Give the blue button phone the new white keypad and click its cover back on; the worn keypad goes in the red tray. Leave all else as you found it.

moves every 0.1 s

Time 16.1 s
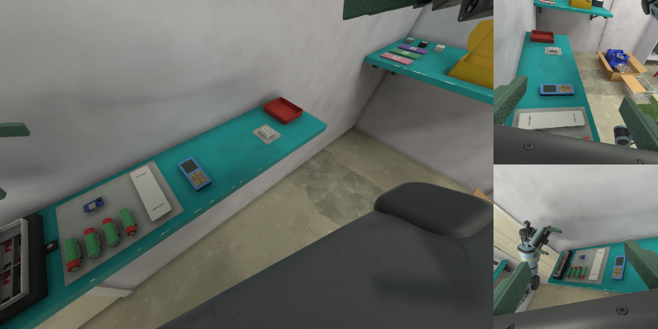C551 R521506306406526521531544584110e634537284 L415545288586529541542504409110e377582208

hold
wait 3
Re498504504 Le500500500
hold
Re497506508
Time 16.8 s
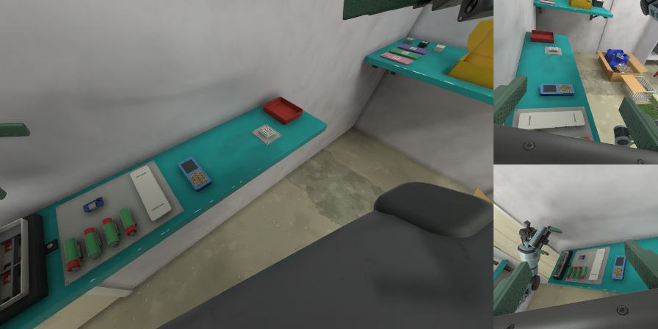C551 R521506306406526521531544584110e633538285 L415545288586529541542504409110e377582208

Re495508510
Re493510512
Re492512513
R500500500500500500460e490514515 L500499500500500500460
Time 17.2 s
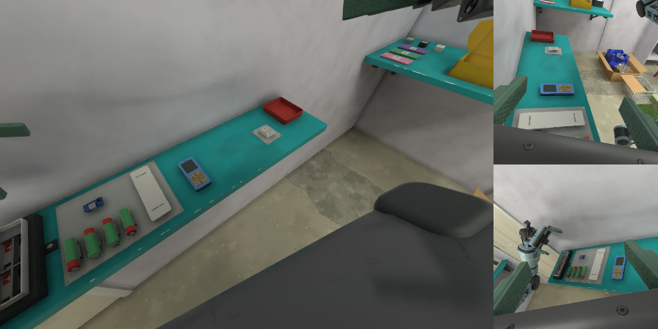C551 R521506306406527521531544584110e630543289 L415545288586529541542504409110e378582208

R497502503500501499460e492507512 L502501503498498500460
R492506509500502498460e497495505 L504505508495495501460
R488510512501503497460 L507509513492491502471
R485511514501503496460 L510511517490488502500
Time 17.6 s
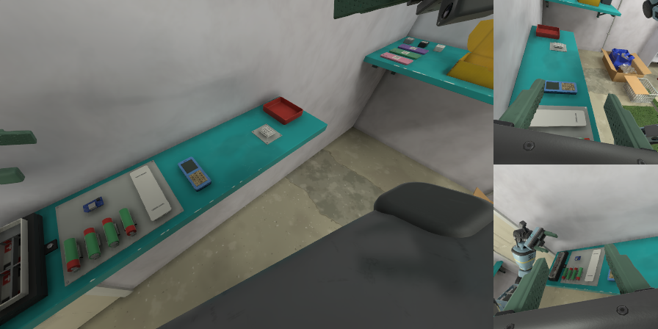C551 R519508308407529523534543584067e627543293 L416547290584532544547500412071e377581208

R482513516501503496460 L511513519489487502500
R478516518502504495460 L511514520488487503500
R476519517502505495469 L511514519487486503500
R476519515501504495500 L512514517488486502500
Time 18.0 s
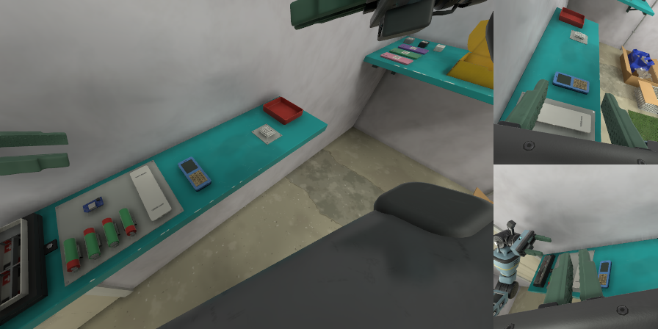C551 R509515316411535529542538583002e616546305 L422553299571546554565486426064e376578211

R476520514501504495500 L512513516488486502500
R475521514502504495500 L512513516488486503500
R475522512502504496500 L512513516488486503500
R475523509501504496500 L512514514487487502500
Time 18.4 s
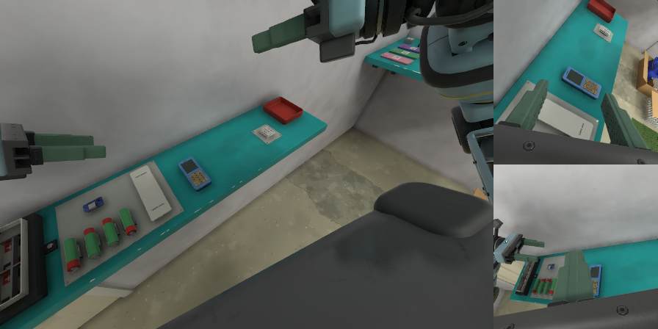C551 R498524322415540535549532581000e605549313 L427559307557558558580476445064e377575216

R475524507501504496500 L512514513487487502500
R476524506501503496500 L513514512488486503500
R477525504501503496500 L513514511488486503500
R477526503501504496500 L513513511487486502500
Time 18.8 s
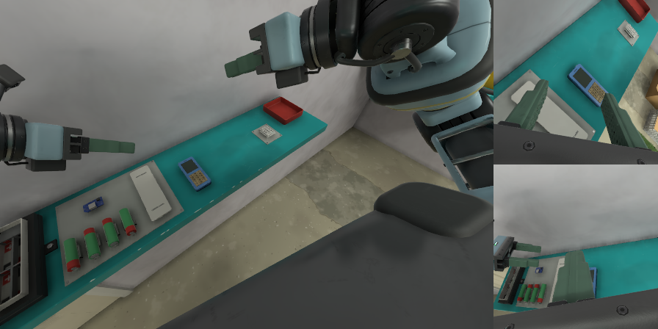C551 R487535324420545540555528579000e593553318 L432565312543571556590471467064e380572225

R477527501501504496500 L513513510487486502500
R478527499501503495500e477508507 L513513509488486503500
R480528497501503495500e479508506 L514513507488487503500
R482529496502504496500 L514514506487487502500
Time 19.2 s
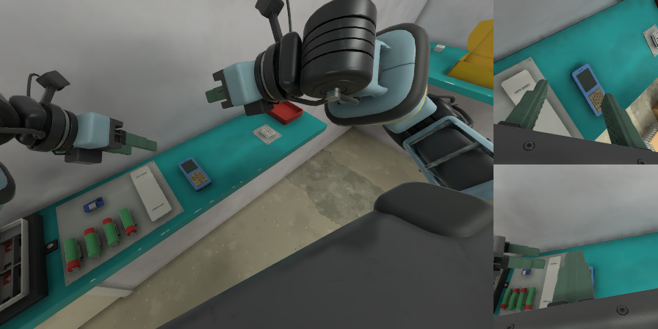C551 R478547324425549545560523576000e583557321 L438571316529582549595471492064e385569236

R482530494502504496500 L514514506487486502500
R483529493501503496500 L514513506487486503500
R485530491501503495500 L514513504487487503500
R488531489501504494500 L515513503488487503500e516489519
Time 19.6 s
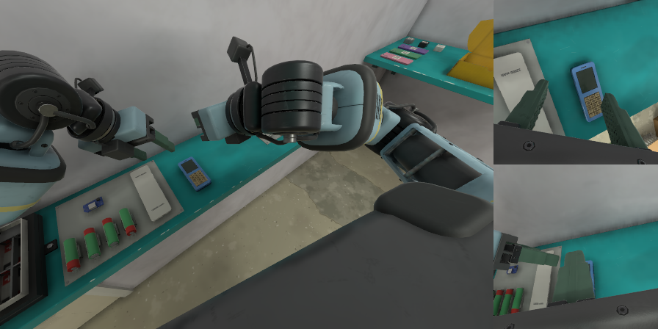C551 R471558321430552549565518574000e572563322 L443576318518591538596475515064e393567246

R489530488502505494500 L516513503488486503500e512480518
R490530487502505495500 L516512502487486502500e511475517
R493531486501505495500 L516513501487487502500e513476517
R497530486501504494500 L516513501487487502500e517481517
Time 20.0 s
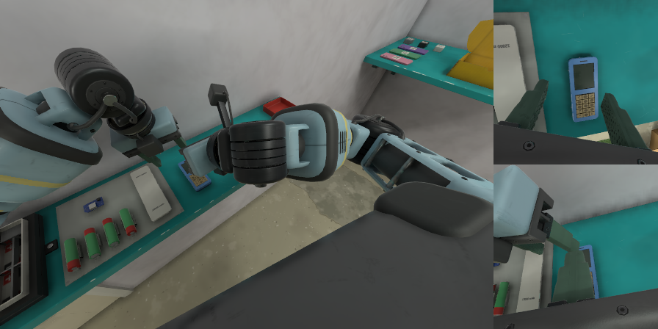C551 R466573315439556556572509569000e562569321 L450583320507597521590485541064e399557254

R499527487502504494500e485505498 L516512500487487503500e519484516
R500524489502504495500e487497501 L516511499488487503500e520484515
R501520491501503496500e490492503 L514510499490489502500e517486512
R501517492500502497500e492490503 L511508500492491501500e515491509
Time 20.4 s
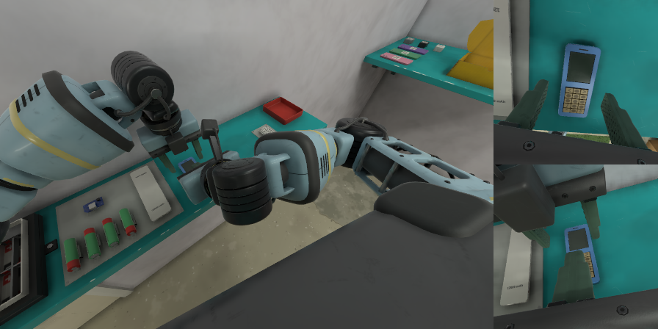C551 R466583310447559561576502565000e557569321 L457587320501600505580497559064e407551260

R501512495500502497500e494492502 L506504500495494501500e510495506
Re496496501
hold
L500500500
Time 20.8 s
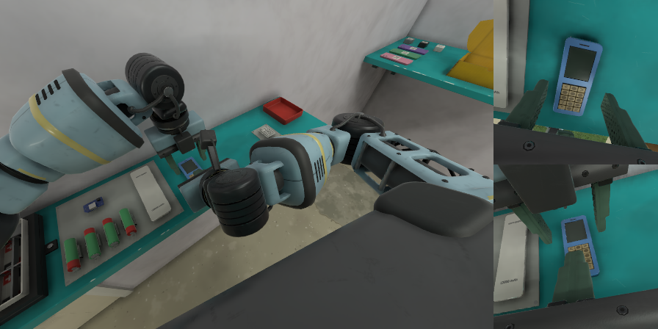C551 R467587309450560562577500563000e555567321 L458589320500600500577500564064e409550262

hold
R497502505e502495502 L499508502
R492506512500499500500e502488504 L497520504500499500500
R489512516e502491503 L496523503
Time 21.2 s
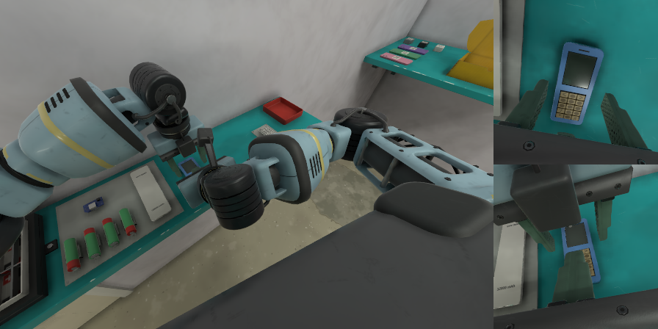C551 R464588312449560561577500564000e555564322 L457594321500600500577500564064e409551262

R490517515e502500500 L498518501
R493516510 L500509501
R497513504 L500504500
R499507501
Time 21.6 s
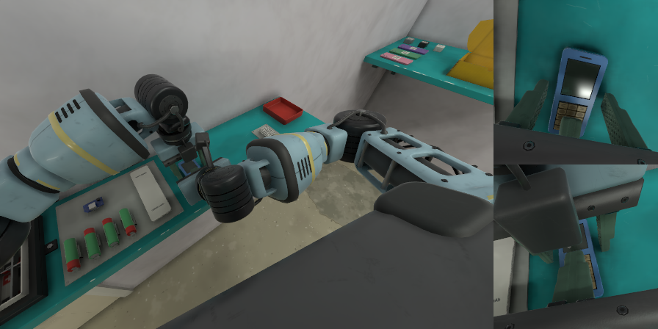C551 R462594316449561561577500564000e556566322 L457597321500600500577500564064e409554261

hold
hold
L500500500500500500473
R500501500
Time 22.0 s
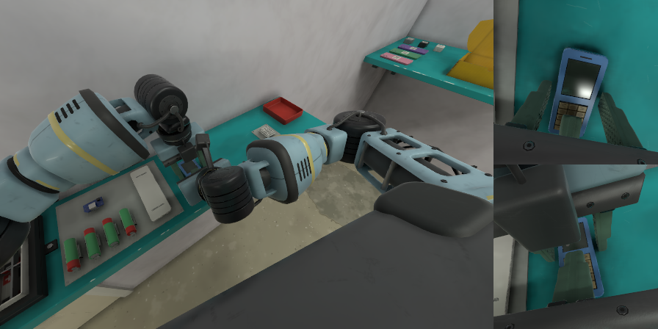C551 R462595316449560561577500564000e556566322 L457597321500600500577500564050e409554261

R500503500
R500505500501499500500
R500507500
R501510500
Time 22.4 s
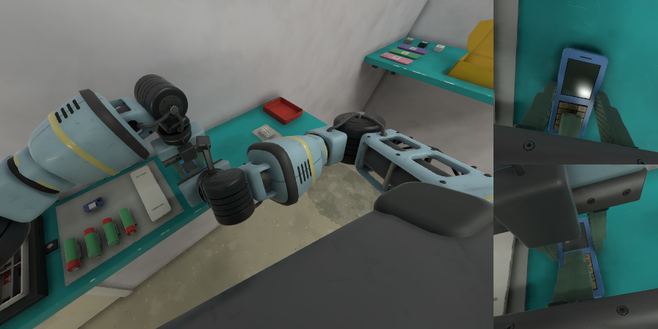C551 R461595316448559562576500565000e556567322 L457597321500600500577500564046e409554261

R501512500
R501515500
R501516500
R501517500 L500498500
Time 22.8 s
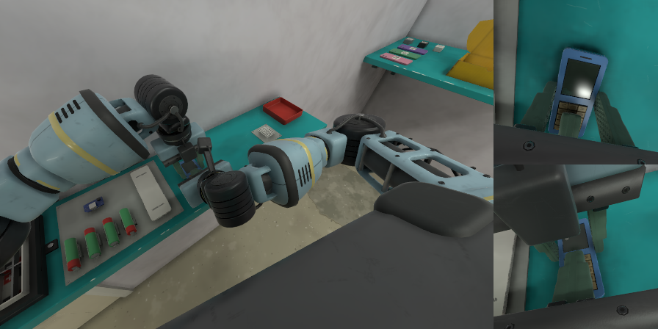C551 R461595316447557563576500565000e557568322 L457598321500600500577500564046e409554261

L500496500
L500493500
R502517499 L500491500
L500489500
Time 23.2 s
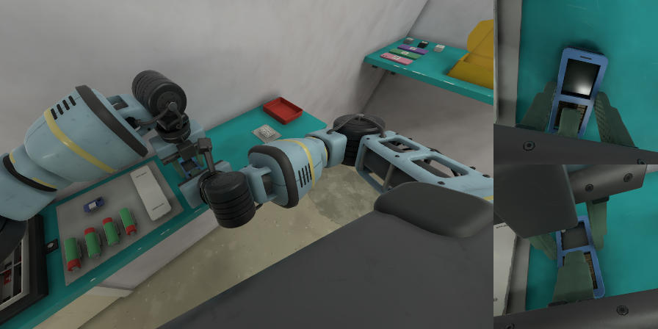C551 R461595316446556563576500565000e557568322 L457595321500600501577500564046e409553262

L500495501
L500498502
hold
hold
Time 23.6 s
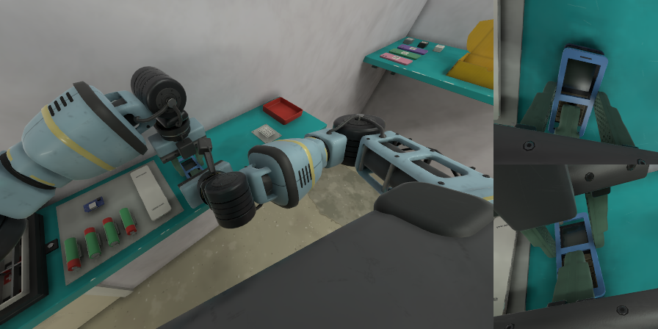C551 R461595316446556563576500565000e557568322 L457594321500600500577500564046e409553262

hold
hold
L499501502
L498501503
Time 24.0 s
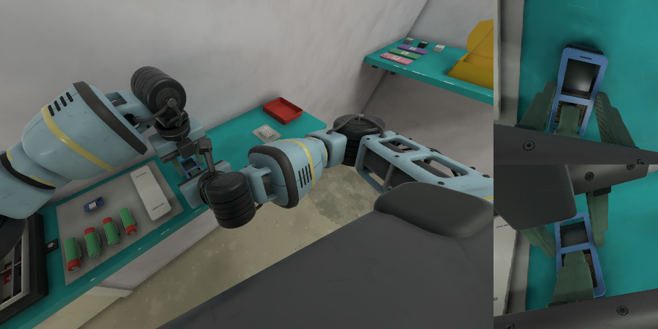C551 R461595316446556563576500565000e557568322 L457594321500600500577500564046e409553262

hold
hold
hold
R502509501
R502501500
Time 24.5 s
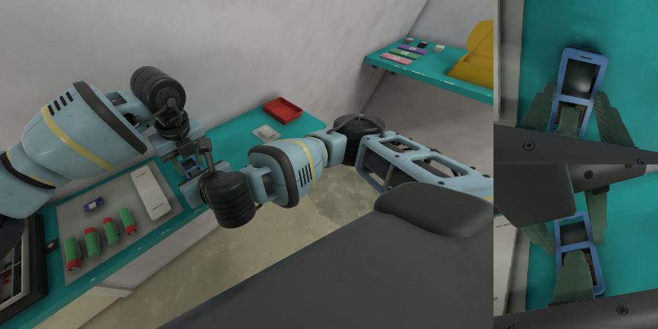C551 R461595316447557562576500565000e557568322 L457594321500600500577500564046e409553262

R505494496e498492502
R508487490e499491503
R511482485e499491503
R512480484e498491502 L499500499
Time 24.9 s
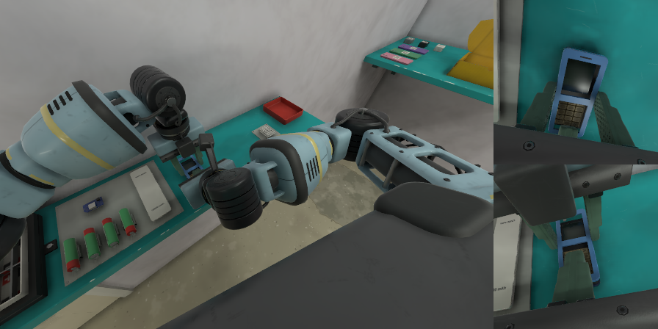C551 R465590312448560561576500565000e557564322 L457594321500600500577500564046e409552262

R512480485e497484504 L492495494
R511483486499500500500e497479505 L483490487
R506491492496501498500e497484503 L474485478501500501500e469489483
R500500499493501495500 L467483472503500503500e462481477
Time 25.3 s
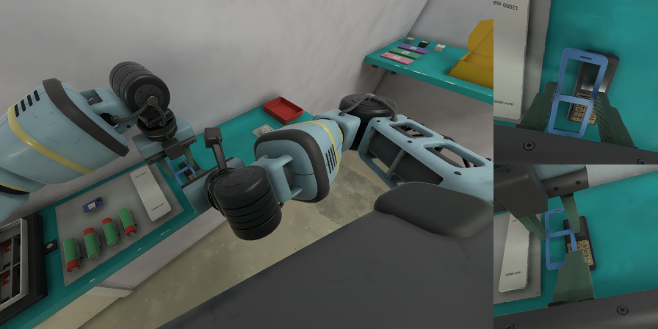C551 R469584307449562560576500564000e555558324 L450590316499600501577500564046e401550257

R497506503490500491500 L463484468506500505500e459484471
R497507504487500489500 L463486467509500508500
R497506503485500488500 L464487467511500510500
R497507503485500488500 L466489469512500510500
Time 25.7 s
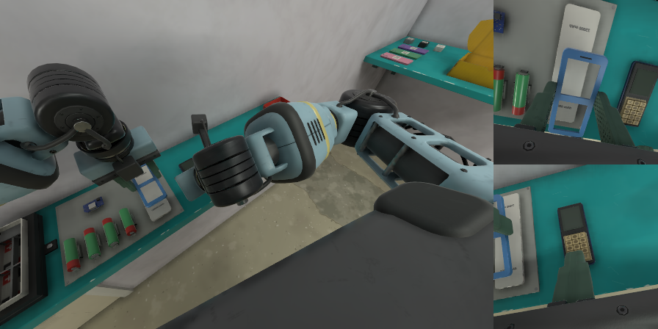C551 R468586308460578548577500564000e554556324 L435583302488598515577500564046e385545243

R497507503486500488500 L473492475510500508500
R498506503486500489500 L482495483506500506500
R499505503489500491500 L491497491503500503500
R499504502492500494500
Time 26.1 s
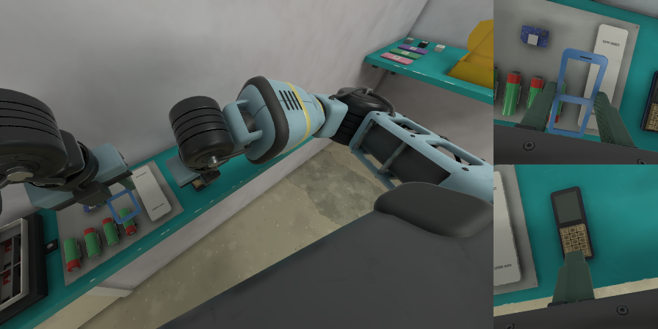C551 R467589309474592531577500564000e550555324 L427581293479595525577500564046e377543234

R499501501496500497500 L500500500
hold
hold
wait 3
L500500499
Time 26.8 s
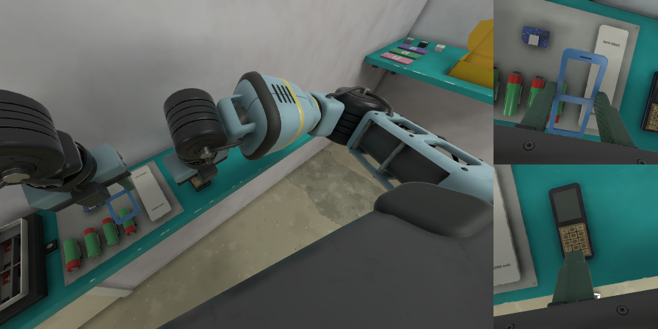C551 R467589310477593528577500564000e549555324 L426581293479595525577500564046e377543234

hold
hold
hold
R495505506500500500540
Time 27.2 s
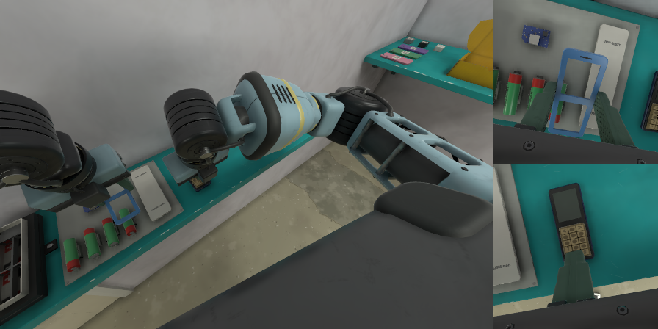C551 R467589310477593528577500564000e549555324 L426581293479595525577500564046e377543233

R491510512500500500540
R490515512500500500540
R493516509500500500530e499504499
R496513505 L501500500
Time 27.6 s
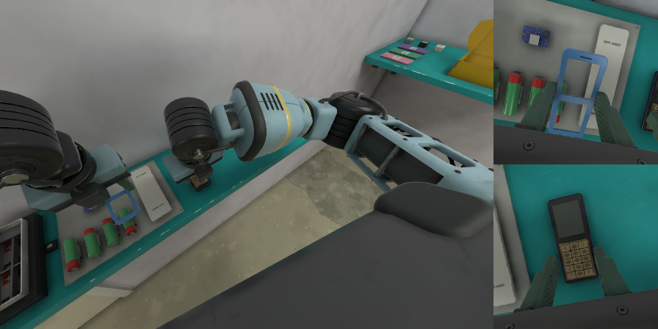C551 R463595314477593528577500564043e548557323 L426581293479595525577500564046e377543233

R499508502
hold
hold
hold
R500500500500500500484
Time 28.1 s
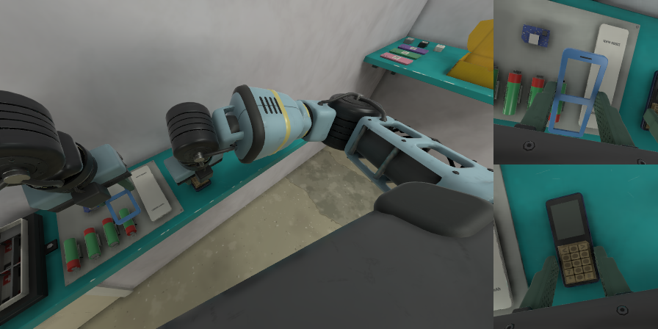C551 R463597314477593528577500564043e548557323 L427581293479595525577500564046e377543234

hold
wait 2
R500500500500500500493
hold
R500495500
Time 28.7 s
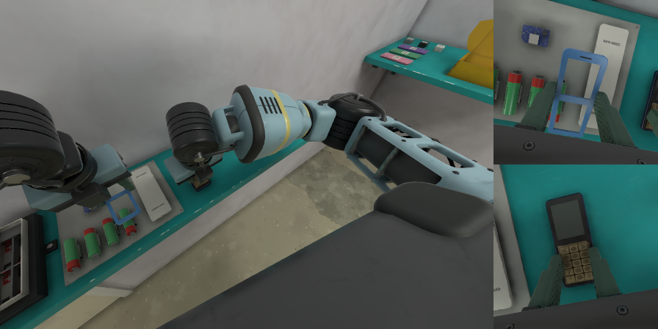C551 R463597314477593528577500564031e548557323 L427581293479595525577500564046e377543234

R500486500
R506480507
R516479518
R525483529 L500500500
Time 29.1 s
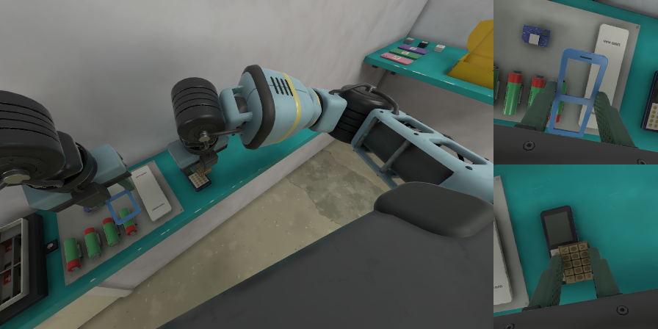C551 R466590318477593528577500564031e551554324 L427581293480595525577500564046e378543234

R531489536
R534494538
R535496539
R535498539
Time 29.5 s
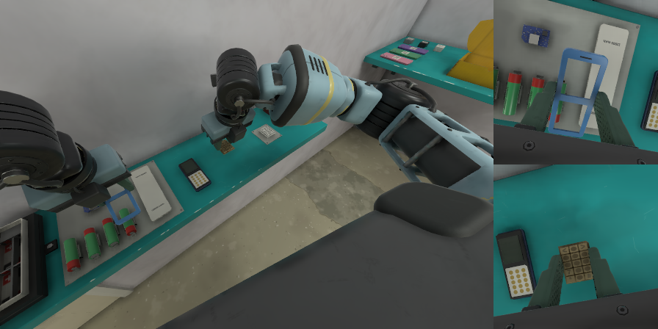C551 R480586334477593527576500564031e568552325 L427581293480595525577500564046e377543233

R534499540
R534499540
R535499540e529494494
R535500539
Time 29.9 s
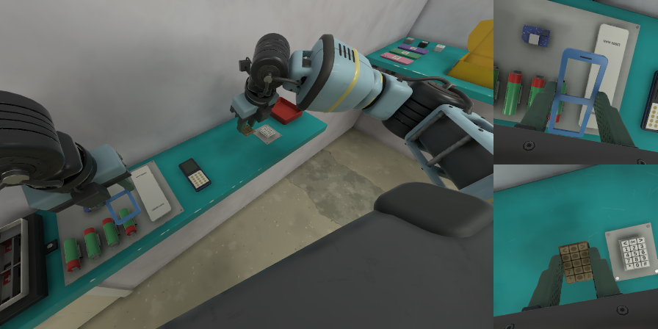C551 R496585354477593527576500564031e581551323 L427581293479595525577500564046e377543233

R535500539
R534501539
R534501539
R534501539500500499500
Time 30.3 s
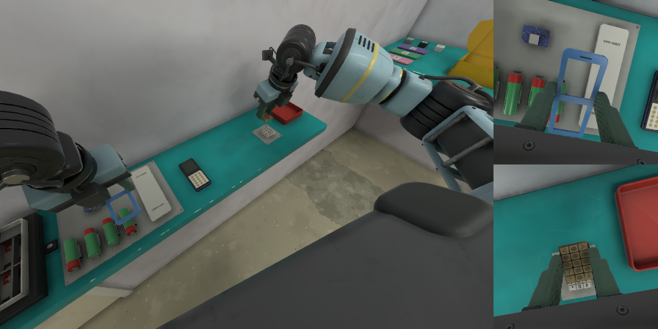C551 R511586371477593527576500564031e589550320 L427581293479595525577500564046e377543233

R535501539
R534501538
R533502537
R527505531501500500500
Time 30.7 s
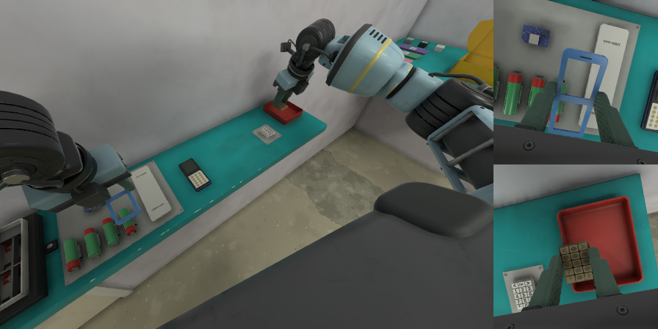C551 R523586386477594527576500565031e592549320 L427581293479595525577500564046e377543234

R518510520
R509510510
R503505504
hold
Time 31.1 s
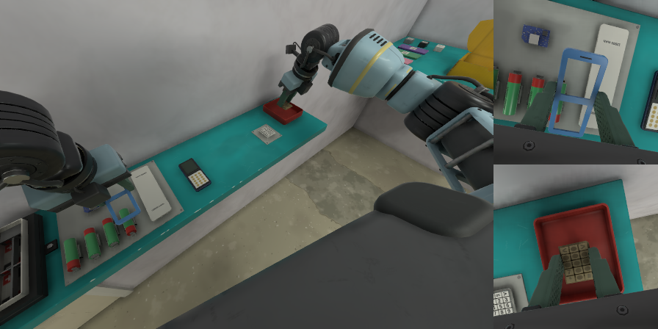C551 R528589392477593528576500565031e592550320 L427581293479595525577500564046e377543234

hold
R500512499
R500524500
R500524500
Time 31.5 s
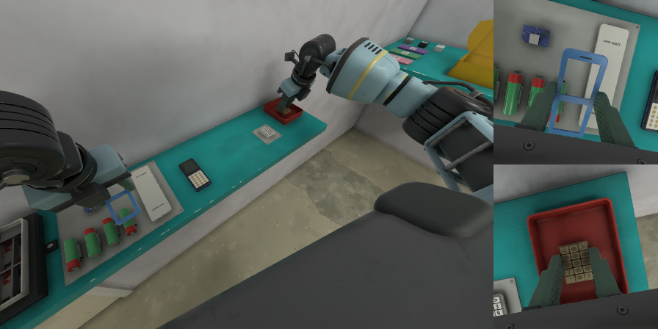C551 R528596392477593527576500565031e592552319 L427581293479595525577500564046e377543234

R500516500
R500507500
hold
hold
R501504500499500499512
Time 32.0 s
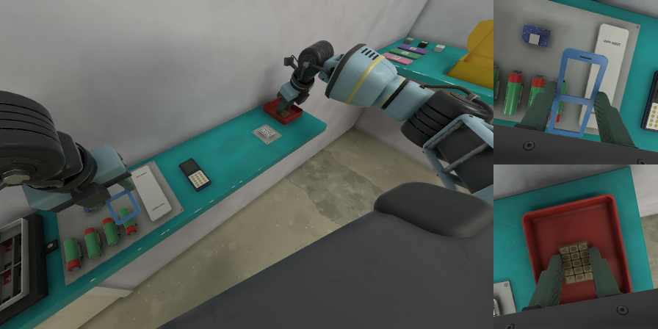C551 R528598392476593528576500565031e592554319 L427581293479595525577500564046e377543234

hold
hold
hold
R500499500
